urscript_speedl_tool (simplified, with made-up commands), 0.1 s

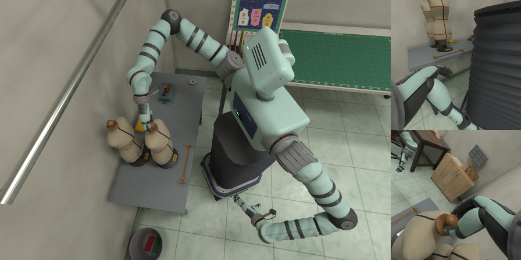R -212 703 392, 0 100 0, -2 0 -100, 24, tips 14 20 105, 18 58 106, 4 55 105. L 252 1060 126, 25 75 62, 93 0 -37, 81, tips 12 24 95, 18 -102 96, 3 -102 98. Base. Camera 1134, -2 89 46, 100 2 0

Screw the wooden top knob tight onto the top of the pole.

right: speedl(in_tool([-0.004, -0.005, -0.006, 0.01, 0.00, -1.67]), a=5)
right: rq_move(168)
right: set_thumb([-0.004, -0.026, 0.002])
right: set_index([0.001, 0.023, 0.007])
right: set_middle([0.000, 0.013, 0.002])
left: speedl(in_tool([0.000, 0.000, 0.000, 0.00, 0.00, 0.00]), a=5)
left: rq_move(0)
left: set_thumb([0.000, 0.000, 0.000])
left: set_index([0.000, 0.000, 0.000])
left: set_middle([0.000, 0.000, 0.000])
set_base([0.000, 0.000, 0.00])
